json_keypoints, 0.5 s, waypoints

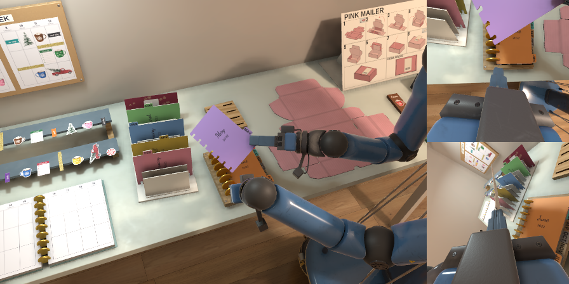R 530 -228 189, 92 -32 -21, -37 -57 -74, 1. L 578 -112 106, 3 -57 -82, -100 -5 0, 0. Base. Camera 759 470 1035, -10 -64 -77, -99 12 3
{"right": {"points": [419.4, -189.4, 215.1, 533.9, -222.1, 197.1, 526.4, -233.8, 181.9]}, "left": {"points": [575.1, -44.4, 205.0, 568.3, -112.9, 106.2, 588.3, -111.9, 106.1]}, "base": [0.0, 0.0, 0.000]}

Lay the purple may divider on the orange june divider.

{"right": {"points": [366.8, -132.4, 141.2, 464.5, -201.3, 127.6, 457.4, -205.0, 109.3]}, "left": {"points": [575.2, -44.5, 204.9, 568.3, -112.9, 106.1, 588.4, -111.9, 106.1]}, "base": [-0.2, 0.0, 0.000]}
